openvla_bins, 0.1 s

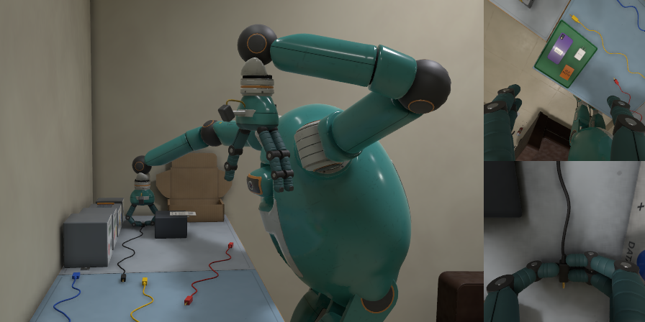R -369 248 2058, -1 99 11, -99 1 -17, 9, tips 0 -15 123, 12 10 124, -12 12 125. L 24 31 990, -2 99 11, -63 -9 77, 126, tips 0 75 145, 12 -74 147, -12 -74 147. Base. Camera 1224, 1 -99 -10

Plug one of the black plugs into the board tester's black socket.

128 128 128 128 128 128 44 128 120 133 128 137 133 128 137 133 128 128 128 128 128 128 255 128 128 128 128 128 128 128 128 128 128 128 128
